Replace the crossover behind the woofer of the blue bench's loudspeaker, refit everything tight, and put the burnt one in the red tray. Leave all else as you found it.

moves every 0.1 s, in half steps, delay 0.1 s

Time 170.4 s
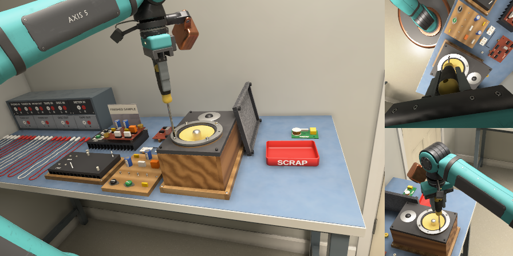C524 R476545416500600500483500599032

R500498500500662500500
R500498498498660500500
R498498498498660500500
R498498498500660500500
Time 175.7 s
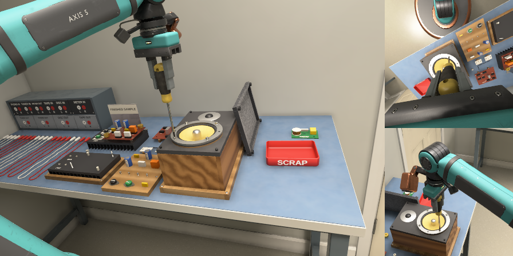C524 R476545416499600500429500571032

R500498498500660498500
R498498498500660498500
R498496500500660500500
R498496500500662500500
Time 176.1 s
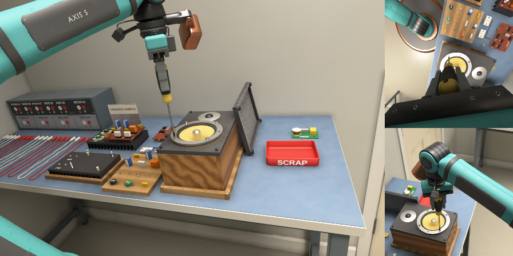C524 R476545416500600500493500600032

R500498500500662500500
R500498498498662500500
R500498498498662500500
R500498498500658500500
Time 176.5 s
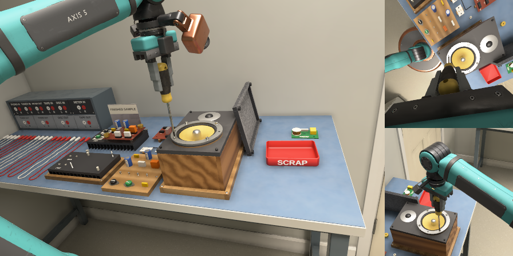C524 R476545416500600501576500565032

R500504498500624500500
R500510498500578500500
R500510498
hold
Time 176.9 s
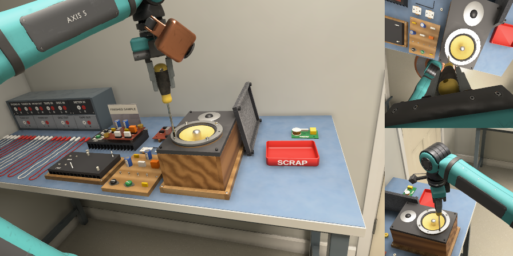C524 R476545416500600501600500509032

R500504498500506500500
hold
hold
hold
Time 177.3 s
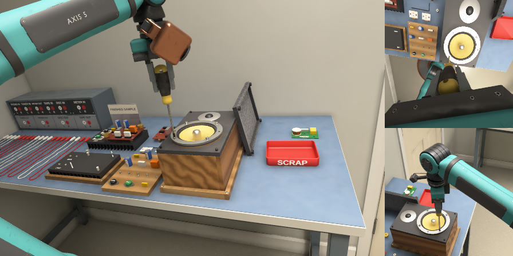C524 R476546416500600501600500504032

R500504500498452500500
R500504500498406500500
R500504500498364500500
R500504498500348500500
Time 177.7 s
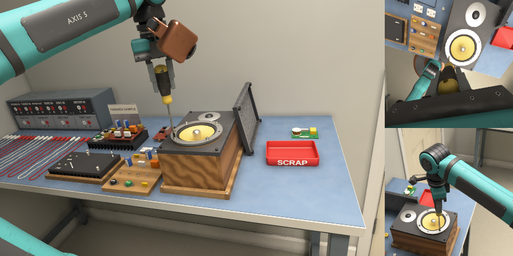C524 R476546416500600500596500528032

R500504498500340500500
R500504498500338500500
R500504498500336500500
R500504498500336502500
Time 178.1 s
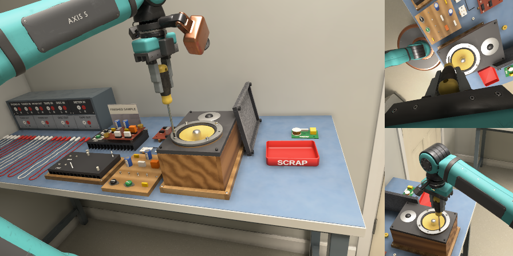C524 R476546416500600500547500588032

R500504498500336502500
R500504498500336502500
R500504498500336500500
R500504498500336500500
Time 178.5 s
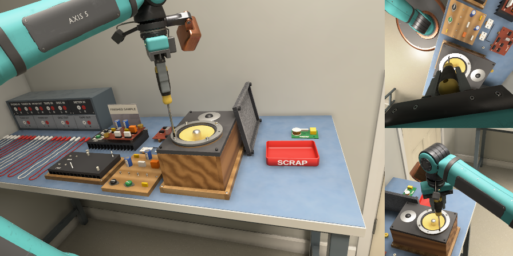C524 R476546416500600500457500590032

R500504498500336500500
R500504498500336500500
R502504498500336502500
R502504498500336502500
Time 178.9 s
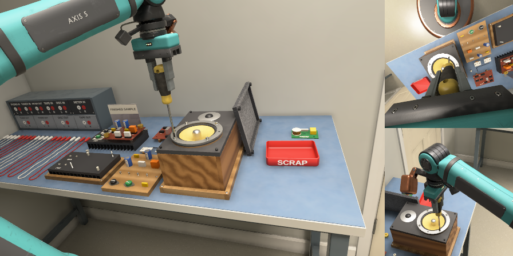C524 R476546416500600500408500539032

R502504498498336502500
R500504498498336500500
R500504498500336500500
R500504498500336500500
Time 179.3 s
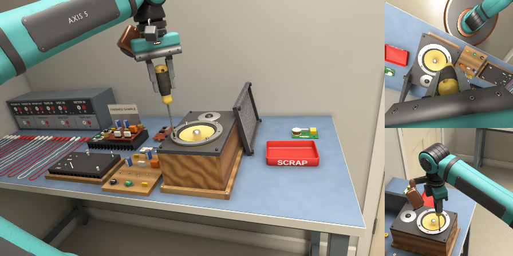C524 R476545416500600500409500459032

R500504498500336500500
R500504500498336500500
R500502500498342500500
R502498500498378500500
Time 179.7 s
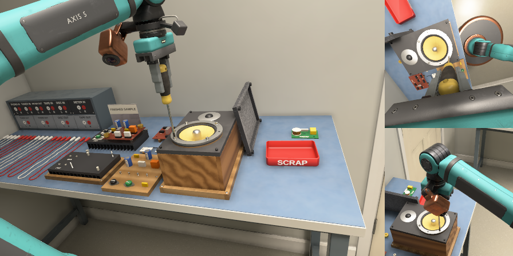C524 R476545416501600500478500402032

R502492498498428500500
R500490498500504500500
R500490498500572500500
R500492498500622498500
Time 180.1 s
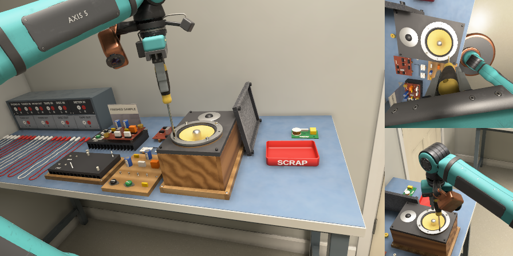C524 R476545416500600500496500400032

R500496498500646500500
R500498498500656500500
R500498498500660500500
R500498498500662498500
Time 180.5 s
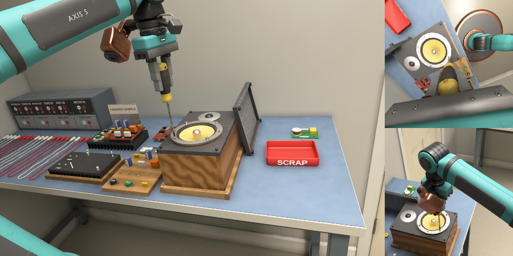C524 R476544416500600499428499430032

R500498498500662498500
R498498498502662498500
R498498498502660498500
R498498498502660498500
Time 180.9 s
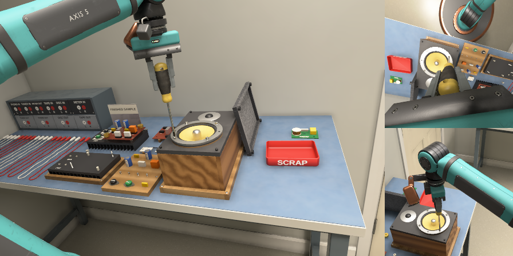C524 R477545416500600499400500496032

R500498498500660500500
R500498498500662500500
R500498500500662500500
R500498500500662498500
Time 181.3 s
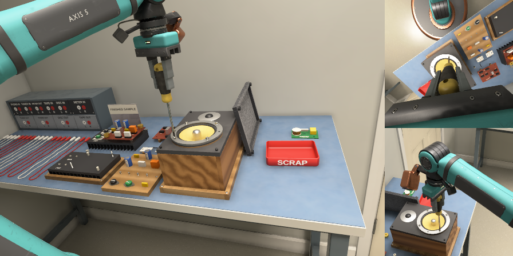C524 R476545416499600500429500570032

R500498498500662498500
R500498498500660498500
R498496498500660500500
R498496498500660500500
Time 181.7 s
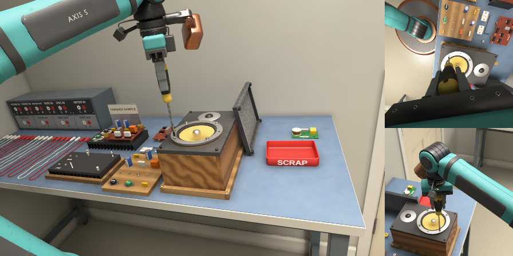C524 R476544416500600500514500599032

R500498498500662500500
R500498498498662500500
R500498498498662500500
R500498500500658500500
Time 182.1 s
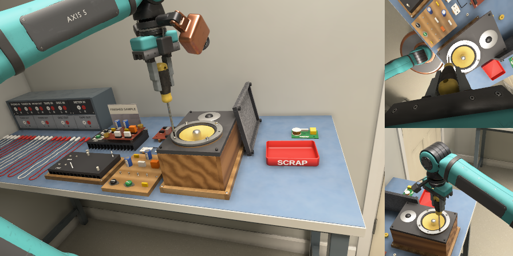C524 R476544416500600501582500557032

R500504500500624500500
R500510498500580500500
R500512498
hold
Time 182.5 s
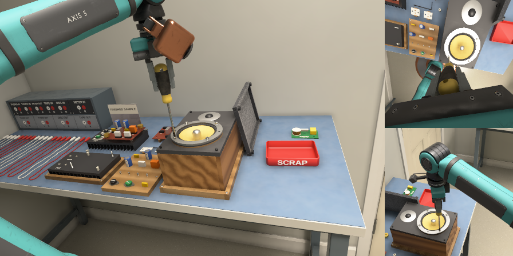C524 R476545416500600501600500507032

hold
hold
hold
R500504498500454500500
R500504498500406500500
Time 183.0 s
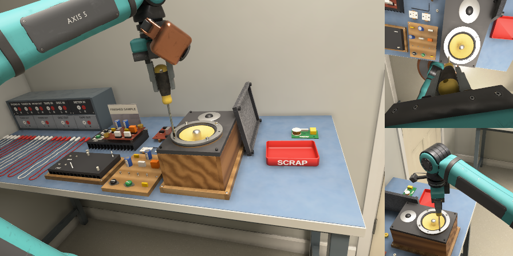C524 R476545416500600501600500504032

R500504498500366500500
R500504498500346500500
R500504498498340500500
R500504498500338500500
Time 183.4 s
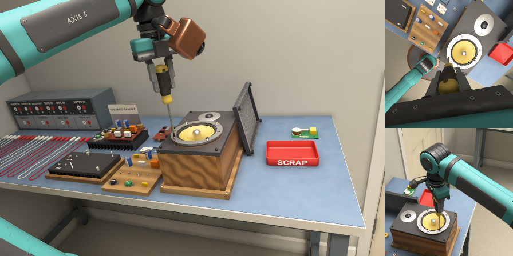C524 R476545416500600501584500554032

R500504498500336500500
R500504498500336500500
R500504498500336500500
R500504498500336500500
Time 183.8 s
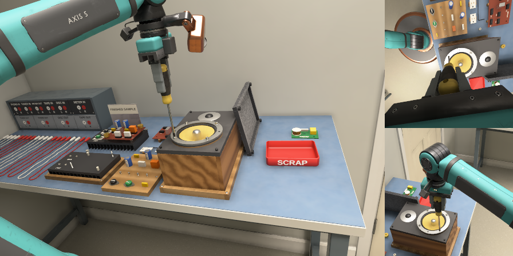C524 R476545416500600500518500598032

R500504498500336500500
R500504498500336500500
R500504498500336500500
R500504498500336500500
